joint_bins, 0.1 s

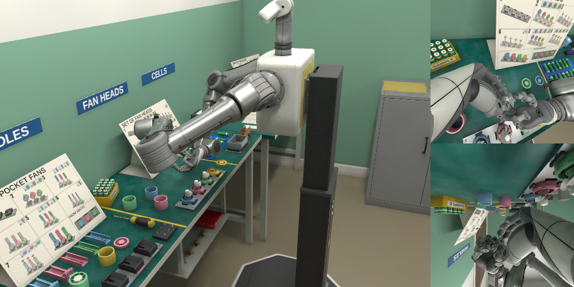R joints 70 25 -124 85 -94 -56 24, 502 108 152, 53 68 51, -29 71 -64, 36, tips 14 24 134, 26 76 136, 7 76 135, -11 46 60. L joints 44 62 -61 122 74 -52 80, 515 125 168, -48 -60 -64, -84 11 53, 10, tips 16 -37 134, 26 -63 136, 7 -64 135, -11 -45 63. Torso joints 822. Base. Camera -268 1404 863, 37 -84 -40, -92 -39 -4

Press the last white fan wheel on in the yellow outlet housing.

128 128 128 128 128 128 128 90 128 128 128 128 128 128 128 128 128 128 128 128 128 128 128 128 128 128 128 0 128 128 128 128 128 128 128 128 128 128 128 128 128 128 128 128
